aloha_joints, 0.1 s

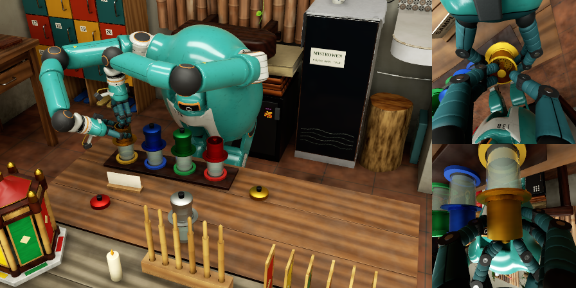R joints 109 63 -93 92 150 -94 153, 367 -141 888, -80 29 -53, -34 -94 -1, 48, tips 0 -33 145, 12 33 146, -12 32 147. L joints 129 20 -74 94 -79 89 -15, 360 -143 931, 1 -2 -100, -45 -89 1, 18, tips 0 18 145, 12 -17 147, -12 -17 147. Torso joints 387. Base. Camera 1423 823 1723, -74 -41 -54, -47 88 -2
[2.244, 0.342, -1.293, 1.639, -1.380, 1.556, -0.254, 0.14, 0.000, 0.018, 0.145, 0.012, -0.017, 0.147, -0.012, -0.017, 0.147, 1.908, 1.097, -1.631, 1.601, 2.610, -1.641, 2.674, 0.38, 0.000, -0.033, 0.145, 0.012, 0.033, 0.146, -0.012, 0.032, 0.147, 0.387, 0.000, 0.000, 0.000]

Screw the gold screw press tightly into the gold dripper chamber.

[2.263, 0.343, -1.319, 1.629, -1.359, 1.536, 0.190, 0.14, 0.000, 0.018, 0.145, 0.012, -0.017, 0.147, -0.012, -0.018, 0.146, 1.905, 1.096, -1.632, 1.601, 2.609, -1.639, 2.671, 0.27, 0.000, -0.003, 0.134, 0.012, 0.009, 0.140, -0.012, 0.008, 0.140, 0.386, 0.000, 0.000, 0.000]
